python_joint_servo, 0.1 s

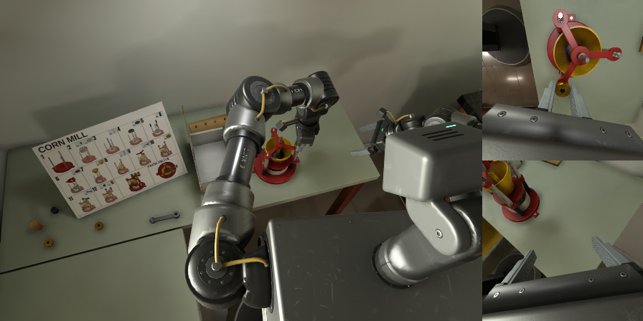R joints 71 50 -101 88 -29 4 -115, 586 -261 136, 31 54 -79, 87 -50 0, 108. L joints 90 -10 -114 63 -68 10 71, 555 -22 184, 0 0 -100, 100 -6 0, 27. Torso joints 875. Base. Camera -38 243 1128, 49 -6 -87, -7 -100 2
right.servo_j([1.238, 0.864, -1.756, 1.544, -0.513, 0.075, -2.004])
right.gripper.move(0.108)
left.servo_j([1.571, -0.169, -1.993, 1.100, -1.193, 0.183, 1.245])
left.gripper.move(0.027)
torso.move(0.875)
base.move(0.000, 0.000, 0.000)

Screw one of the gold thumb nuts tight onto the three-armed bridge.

left.servo_j([1.557, -0.174, -2.001, 1.085, -1.184, 0.179, 1.238])
left.gripper.move(0.016)
